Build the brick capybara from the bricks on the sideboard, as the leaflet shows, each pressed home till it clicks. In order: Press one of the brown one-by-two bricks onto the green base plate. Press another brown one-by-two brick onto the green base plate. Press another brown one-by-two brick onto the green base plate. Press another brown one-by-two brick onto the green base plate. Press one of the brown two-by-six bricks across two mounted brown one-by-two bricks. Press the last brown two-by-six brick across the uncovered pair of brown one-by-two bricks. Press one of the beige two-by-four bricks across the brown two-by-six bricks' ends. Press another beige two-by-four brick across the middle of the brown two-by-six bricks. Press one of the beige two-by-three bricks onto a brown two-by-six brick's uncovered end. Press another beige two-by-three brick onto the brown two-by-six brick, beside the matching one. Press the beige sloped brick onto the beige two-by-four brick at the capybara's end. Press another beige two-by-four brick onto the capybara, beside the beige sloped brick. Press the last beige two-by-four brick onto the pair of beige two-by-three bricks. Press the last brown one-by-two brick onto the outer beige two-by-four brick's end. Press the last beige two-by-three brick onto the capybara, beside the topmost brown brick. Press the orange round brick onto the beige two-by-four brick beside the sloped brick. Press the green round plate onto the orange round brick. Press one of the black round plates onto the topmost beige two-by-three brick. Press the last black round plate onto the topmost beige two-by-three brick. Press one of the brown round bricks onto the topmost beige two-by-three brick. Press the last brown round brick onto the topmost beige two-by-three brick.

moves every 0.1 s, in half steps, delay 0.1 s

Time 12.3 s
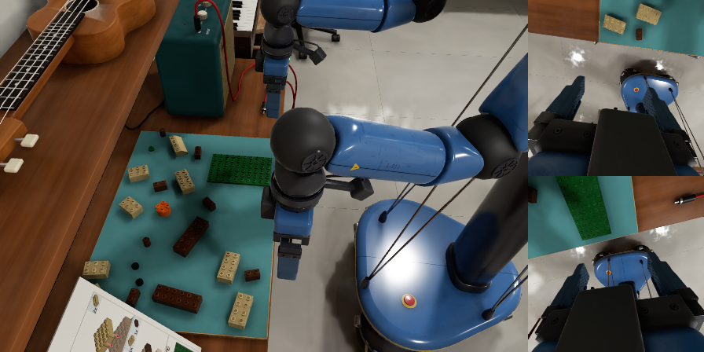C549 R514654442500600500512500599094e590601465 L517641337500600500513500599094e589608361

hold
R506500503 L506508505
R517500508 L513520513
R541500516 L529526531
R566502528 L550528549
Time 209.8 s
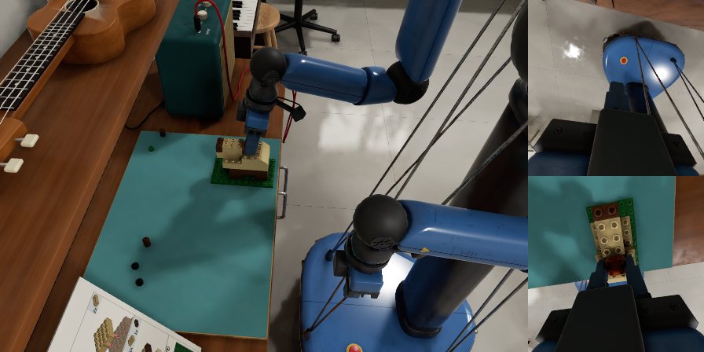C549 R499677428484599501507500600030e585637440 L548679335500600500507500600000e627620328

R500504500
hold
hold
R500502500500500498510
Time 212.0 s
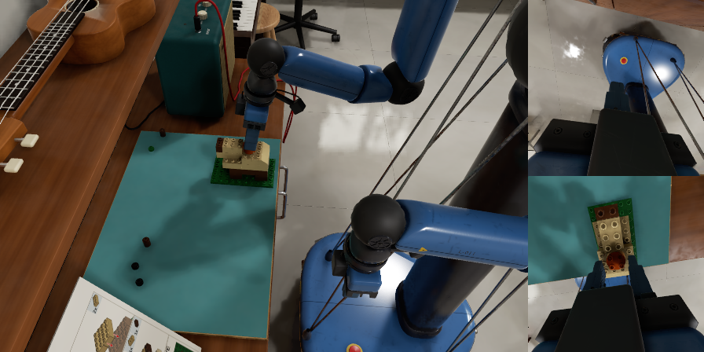C549 R499673428486599501507500600038e583637440 L547679335500600500507500600000e627620328

R443484516499502504500
R414488523501504504500
R392496530501502504500
R381504535501502506500
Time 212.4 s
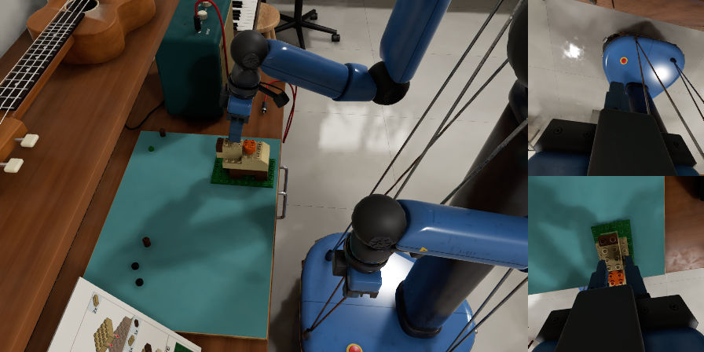C549 R487669431484599501508500600021e572636439 L548679335500600500507500600000e627620328

R375518536501504508500
R377534536501504508500
R378544534501502506500
R380548534501504508500
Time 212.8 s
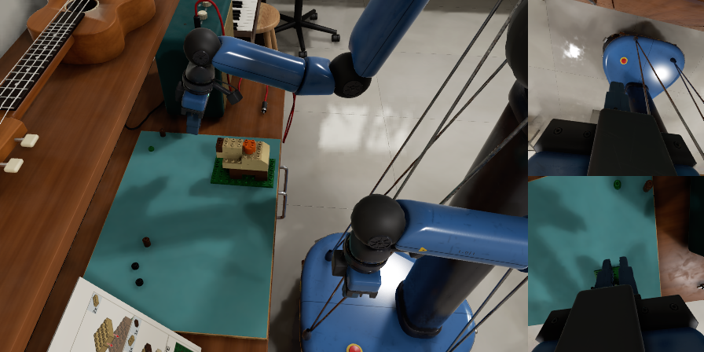C549 R460674439480598502510500599013e551631439 L547679335500600500507500600000e627620328

R390548532501504508500
R405546528501502506500
R433536518501502506500
R462526510
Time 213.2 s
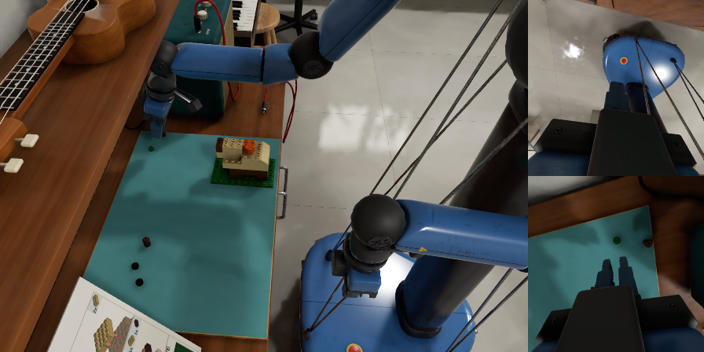C549 R436684446476597503512500599013e529620441 L547679335500600500507500600000e627620328

R485514506
R496504501
hold
hold
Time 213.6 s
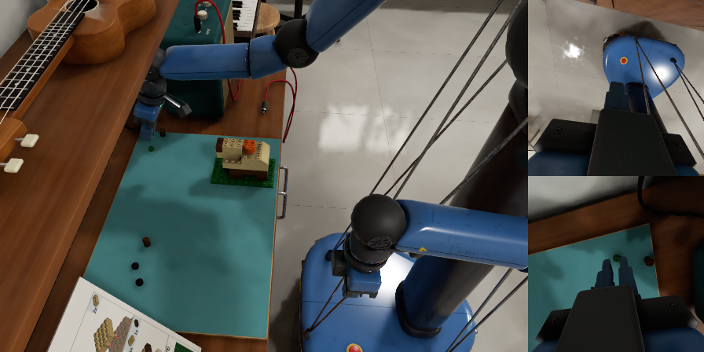C549 R431688447475597503513500599013e524616442 L547679335500600500507500600000e627620328

hold
hold
R502530500
R504556501
R502546500
